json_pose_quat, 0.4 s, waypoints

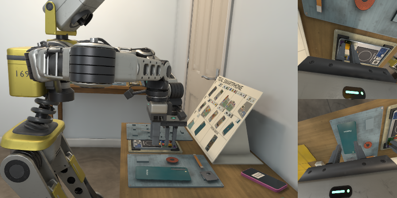R 374 -218 127, 0 0 -100, -6 100 0, 40. L 455 0 28, 0 0 -100, -100 -4 1, 15. Base. Camera 308 -992 423, 5 97 -22, 100 -4 5
{"right": {"position": [0.374, -0.218, 0.127], "rotation": [0.002, -0.029, 1.000, 0.000], "gripper": 0.040}, "left": {"position": [0.455, 0.000, 0.028], "rotation": [0.003, 0.722, -0.691, -0.001], "gripper": 0.015}, "base": [0.000, 0.000, 0.000]}

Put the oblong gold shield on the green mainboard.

{"right": {"position": [0.374, -0.218, 0.128]}, "left": {"position": [0.455, 0.001, 0.023], "rotation": [-0.001, 0.725, -0.688, -0.003], "gripper": 0.013}}
